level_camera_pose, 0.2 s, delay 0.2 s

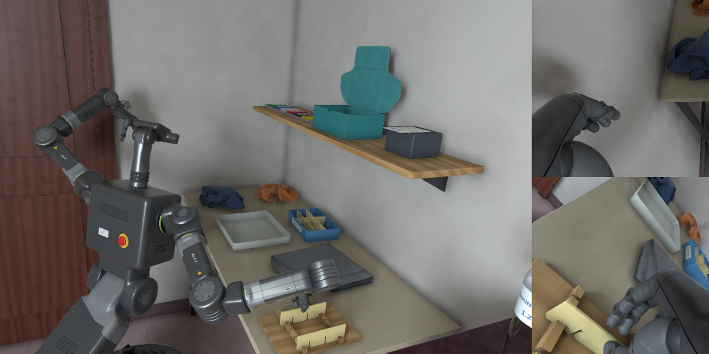R 142 703 948, 12 98 16, -40 -10 91, 13, tips 15 33 124, 23 61 126, 6 61 125, -10 40 66, -21 39 59. L -614 402 1758, 1 100 0, -51 0 -86, 96, tips 15 12 123, 21 -106 124, 4 -106 125, -13 -107 122, -28 -104 102. Base. Camera 1566, 2 31 95, 100 -5 0
R535676487512598516460490591013t500500500i500500500m500500500r500500500l500500500 L347601690501600500449500414096t500500500i500500500m500500500r500500500l500500500 B500500500

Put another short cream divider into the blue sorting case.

R536678487512598516460490591001t500505500i500493499m500493500
